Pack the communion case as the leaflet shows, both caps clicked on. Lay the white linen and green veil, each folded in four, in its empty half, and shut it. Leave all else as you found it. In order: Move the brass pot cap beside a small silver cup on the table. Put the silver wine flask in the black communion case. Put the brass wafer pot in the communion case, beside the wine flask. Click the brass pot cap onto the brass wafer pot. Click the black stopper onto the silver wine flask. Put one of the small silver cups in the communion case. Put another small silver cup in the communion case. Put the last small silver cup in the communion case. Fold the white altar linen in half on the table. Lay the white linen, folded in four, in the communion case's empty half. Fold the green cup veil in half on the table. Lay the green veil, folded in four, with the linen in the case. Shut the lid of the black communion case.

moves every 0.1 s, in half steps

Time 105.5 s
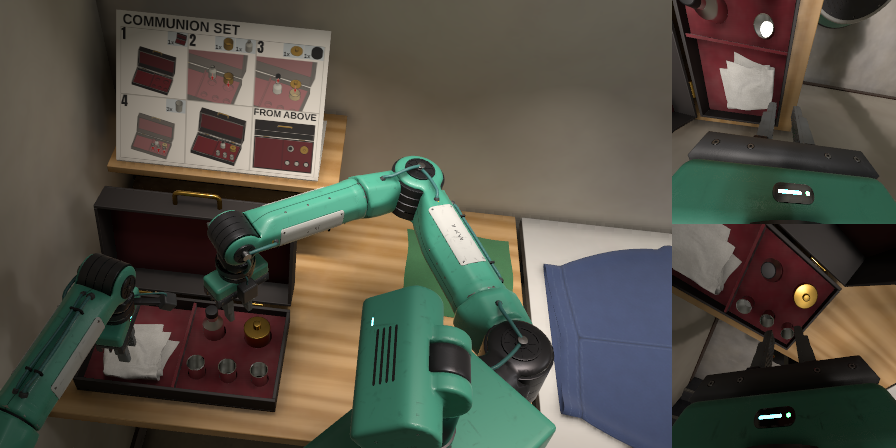C548 R470795452500600500577500564030e552750495 L421798429500600500491500400023e395753342

L504552572500500500493
L506556581500500500493
L507554585503500500493
L507554585
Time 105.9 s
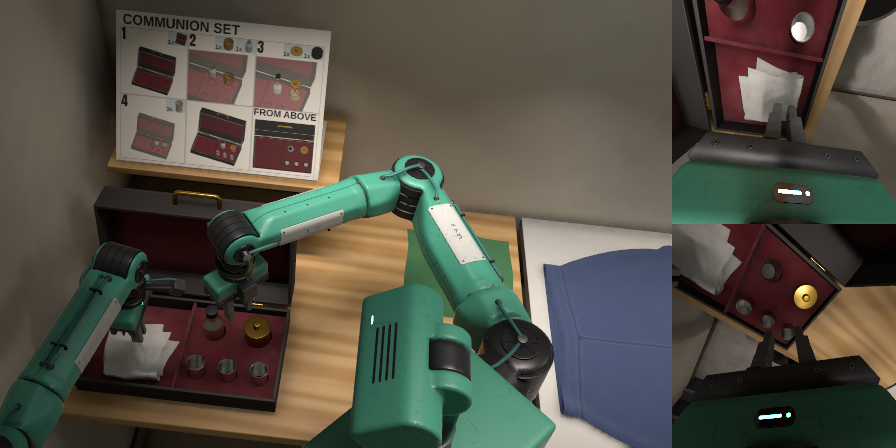C548 R470795452500600500577500564030e552750495 L421811447501600500491500400009e400758357

L504554582501500502497
L505552579
L506548571503500500497
L503540550
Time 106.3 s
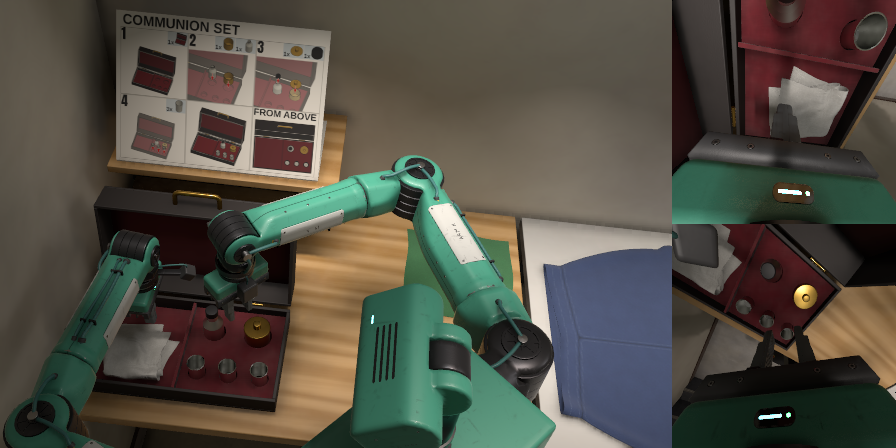C548 R470795452500600500577500564030e552750495 L422821462500600499491499400000e410764372

L502532529
L501516512
L501504502
hold
